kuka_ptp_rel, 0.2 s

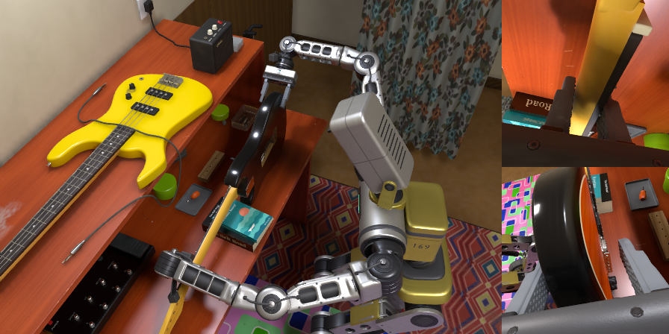R joints -12 120 -1 71 -3 90 87, 413 -414 270, 20 79 -58, 97 -26 -2, 68. L joints 78 21 -53 41 -93 102 94, 585 174 76, -12 -46 -88, 97 -26 0, 22. Torso joints 221. Base. Camera 263 916 1368, 12 -67 -73, -99 -15 -3

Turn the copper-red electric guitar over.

R: PTP_REL {A1 -0.35, A2 -2.23, A3 0.11, A4 -0.05, A5 0.48, A6 -0.40, A7 -1.46}
L: GRIP(0.0)
